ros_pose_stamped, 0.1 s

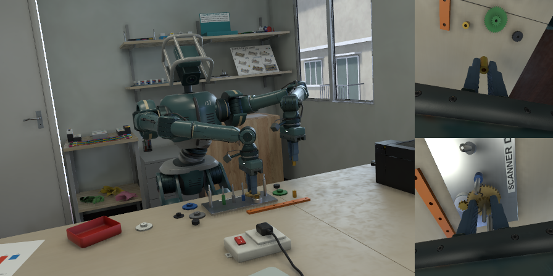R 503 79 794, 0 0 -100, -100 -1 0, 22. L 502 264 888, 0 0 -100, -100 0 0, 14. Base. Camera 1726 -459 1233, -94 29 -17, 31 94 -10
right_pose: {position: {x: 0.5035, y: 0.0792, z: 0.7937}, orientation: {x: -0.712, y: 0.702, z: 0.001, w: 0.001}}
right_gripper: {position: 0.0222}
left_pose: {position: {x: 0.5019, y: 0.2637, z: 0.8884}, orientation: {x: -0.708, y: 0.706, z: 0.002, w: 0.001}}
left_gripper: {position: 0.0140}
base: {forward: 0.0000, left: 0.0000, turn_left: 0.000}

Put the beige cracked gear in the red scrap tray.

right_pose: {position: {x: 0.5039, y: 0.0788, z: 0.7942}, orientation: {x: -0.710, y: 0.704, z: 0.002, w: -0.001}}
right_gripper: {position: 0.0148}
left_pose: {position: {x: 0.5018, y: 0.2637, z: 0.8886}, orientation: {x: -0.708, y: 0.706, z: 0.002, w: 0.000}}
left_gripper: {position: 0.0091}
base: {forward: 0.0000, left: -0.0001, turn_left: 0.000}
